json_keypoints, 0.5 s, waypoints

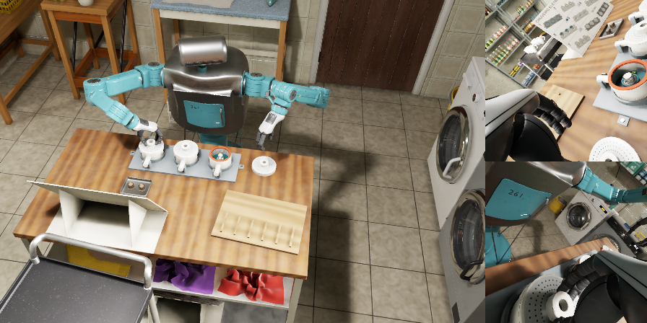R 527 -156 87, -1 0 -100, -38 92 1, 26, tips 7 26 123, 22 66 125, 5 68 125. L 517 329 152, 0 0 -100, -89 45 0, 52, tips 15 -13 124, 21 -80 125, 4 -81 125. Base. Camera 1863 406 1418, -69 -9 -72, -15 99 2
{"right": {"points": [527.8, -156.8, 207.3, 536.0, -177.8, 87.2, 518.1, -134.9, 87.5], "thumb": [6.9, 25.7, 123.2], "index": [22.2, 66.5, 125.1], "middle": [4.6, 67.8, 125.0]}, "left": {"points": [516.9, 328.9, 272.2, 485.2, 345.0, 152.1, 549.8, 312.8, 152.4], "thumb": [15.3, -13.3, 124.1], "index": [21.1, -80.2, 125.0], "middle": [4.4, -80.7, 124.8]}, "base": [0.0, 0.0, 0.000]}

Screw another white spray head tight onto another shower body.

{"right": {"points": [529.0, -156.1, 207.3, 536.3, -169.5, 87.3, 520.5, -142.4, 87.4], "thumb": [21.1, 61.6, 109.3], "index": [20.0, 43.0, 116.3], "middle": [4.4, 54.6, 119.9]}, "left": {"points": [517.9, 328.9, 271.8, 485.9, 345.1, 151.7, 550.8, 312.8, 151.9], "thumb": [15.4, -13.0, 124.1], "index": [21.2, -80.4, 125.0], "middle": [4.4, -80.8, 124.8]}, "base": [0.2, 0.2, 0.000]}
